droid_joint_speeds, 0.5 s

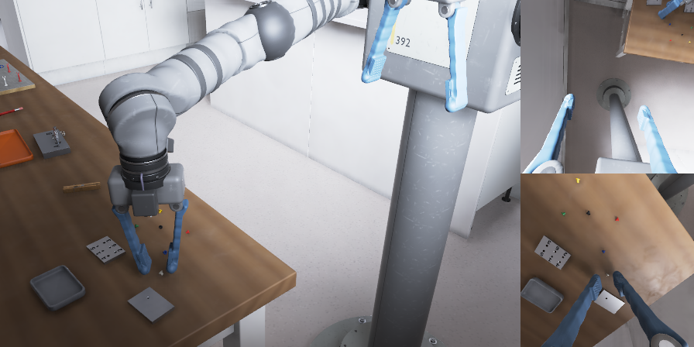R joints 82 -12 -78 14 -138 103 118, 700 -15 31, 0 0 -100, -83 56 0, 24. L joints 114 46 -84 122 -107 124 -144, 380 168 293, 0 0 -100, 0 -100 0, 124. Camera 931 535 519, -53 -68 -50, -79 62 0

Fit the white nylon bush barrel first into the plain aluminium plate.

[-0.04, 0.16, -0.10, 0.28, 0.09, 0.00, -0.98, 0.81, 0.00, 0.00, 0.00, 0.00, 0.00, 0.00, 0.00, 0.00]
